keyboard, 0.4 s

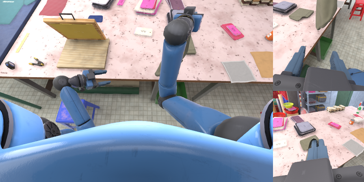R 242 309 489, 52 28 81, 85 -24 -47, 3. L -180 577 346, 78 45 42, 37 21 -91, 60. Base. Head 0 66. Camera 983, 0 91 41, 100 0 0

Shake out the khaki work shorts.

R> a3 s1 x2 L> d1 f1 w1
